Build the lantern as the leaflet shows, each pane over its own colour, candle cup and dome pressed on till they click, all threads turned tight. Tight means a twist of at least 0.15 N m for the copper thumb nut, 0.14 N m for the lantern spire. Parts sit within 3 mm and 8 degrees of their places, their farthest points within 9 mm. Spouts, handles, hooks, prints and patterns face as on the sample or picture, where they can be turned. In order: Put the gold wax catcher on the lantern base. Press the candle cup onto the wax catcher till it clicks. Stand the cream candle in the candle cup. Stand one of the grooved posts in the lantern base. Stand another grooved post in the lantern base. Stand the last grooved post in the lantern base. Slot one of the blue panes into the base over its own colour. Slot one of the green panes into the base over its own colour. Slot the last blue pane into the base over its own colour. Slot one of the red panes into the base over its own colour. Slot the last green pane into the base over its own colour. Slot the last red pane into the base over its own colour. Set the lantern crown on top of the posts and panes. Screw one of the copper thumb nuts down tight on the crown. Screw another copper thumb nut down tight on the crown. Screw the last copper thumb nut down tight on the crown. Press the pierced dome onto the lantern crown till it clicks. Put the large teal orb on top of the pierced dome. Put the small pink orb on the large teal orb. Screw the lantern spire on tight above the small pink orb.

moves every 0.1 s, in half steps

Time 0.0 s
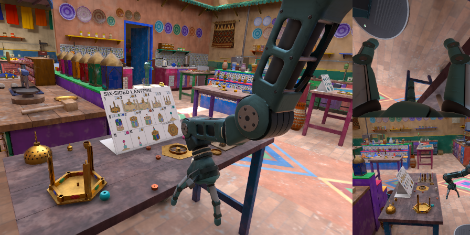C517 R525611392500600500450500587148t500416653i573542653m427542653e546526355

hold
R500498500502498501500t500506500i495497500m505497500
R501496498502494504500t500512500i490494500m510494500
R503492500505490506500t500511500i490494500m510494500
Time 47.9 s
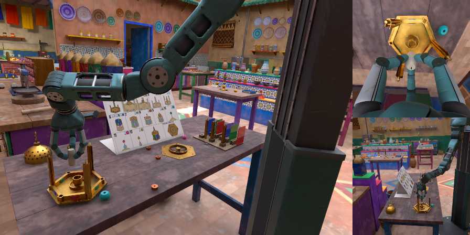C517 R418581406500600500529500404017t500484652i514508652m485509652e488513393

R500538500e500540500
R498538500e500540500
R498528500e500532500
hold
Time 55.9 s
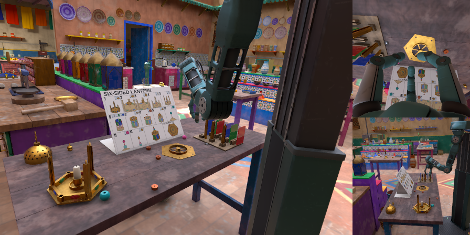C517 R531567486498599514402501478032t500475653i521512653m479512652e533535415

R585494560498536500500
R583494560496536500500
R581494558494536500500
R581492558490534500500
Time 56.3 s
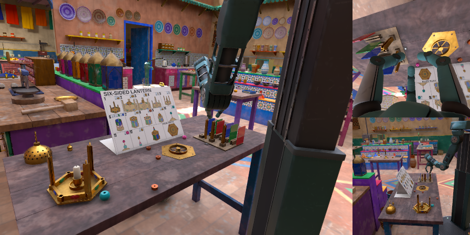C517 R547566497500599511400500501032t500475653i521512653m479512652e536530431

R581492558488534503500
R579496556488534503500
R566508547490528502500
R548518534492520500500
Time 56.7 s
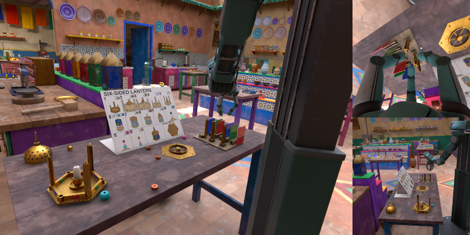C517 R565566510500600502404499528032t500475653i521512653m479512652e543519449

R525526517496512500500
R506526504
R500518498
hold
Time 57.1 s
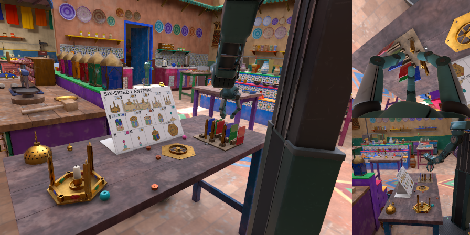C517 R568570512499600499406500533032t500475653i521512653m479512652e545515452

hold
hold
R500512498500496500500
R500524498500494498500
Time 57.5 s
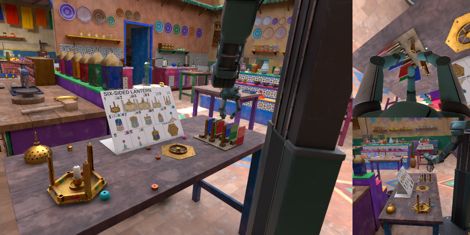C517 R569571512500600500405500532032t500475653i521512653m479512652e545516452

R500536496
R502544498502498500500
R502550500
R500548500
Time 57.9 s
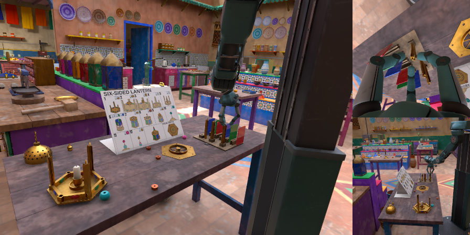C517 R569580511500600500405500530032t500475653i521512653m479512652e545516451

R500542500
R500538500
R500528500
R500520500
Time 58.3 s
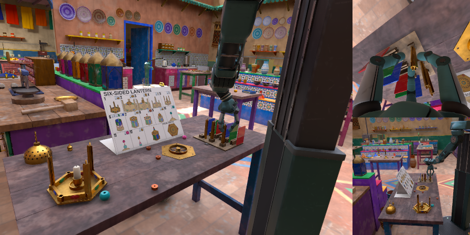C517 R569589511500600500405500530032t500475653i521512653m479512652e545515453

hold
R500502500
hold
hold
Rt500505500i495497500m504498500
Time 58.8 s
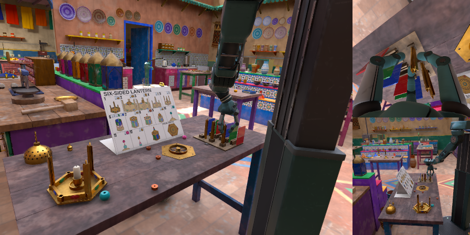C517 R569590511500600500405500530032t500475653i521512653m479512652e545515453

hold
Rt500505500i495497500m504498500
Rt500505500i495497500m504498500
Rt500505500i495497500m504498500
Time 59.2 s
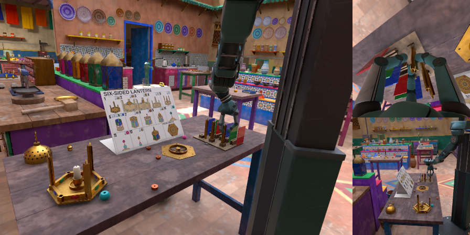C517 R569590511500600500405500530019t500482653i515509653m484509652e545515453

Rt500505500i495497500m504498500
Rt500505500i494497499m504497500
Rt500505500i494497499m504497500
Rt500501500i499499500m505497500
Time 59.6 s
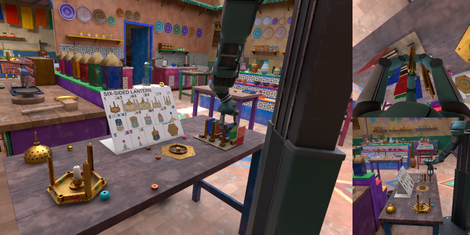C517 R569590511500600500405500530011t500487653i511506654m487507653e545515453

Rt500506497i492496496m507496496
Rt500515491i480489487m518490488
Rt500524485i470483476m527485478
Rt500524484i469482473m528484477
